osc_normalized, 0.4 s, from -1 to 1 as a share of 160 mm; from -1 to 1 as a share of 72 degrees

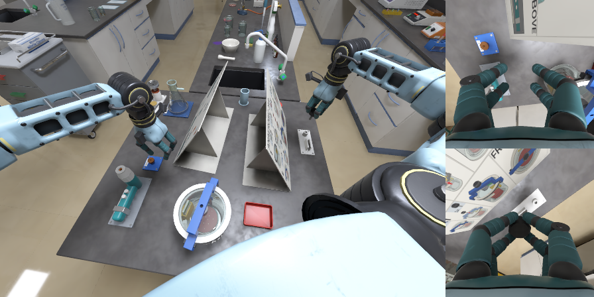R 398 -576 1094, 1 -1 -100, 25 -97 1, 5, tips 20 -10 128, 19 12 129, -19 13 130, -19 -13 130. L 488 4 1095, 0 0 -100, -71 -71 0, 38, tips 18 27 131, 19 -27 131, -19 -27 131, -19 27 131. Base. Camera 119 -36 1543, 52 -26 -82, -45 -89 0

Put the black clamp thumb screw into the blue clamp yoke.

[-0.139, 0.559, 0.370, -0.001, -0.001, 0.406, 1.00, 0.000, 0.000, 0.000, 0.000, 0.000, 0.000, 0.000, 0.000, 0.000, 0.000, 0.000, 0.000, 0.000, 0.000, 0.000, 0.000, 0.000, 0.000, 0.33, 0.000, 0.000, 0.000, 0.000, 0.000, 0.000, 0.000, 0.000, 0.000, 0.000, 0.000, 0.000, 0.000, 0.000, 0.000]
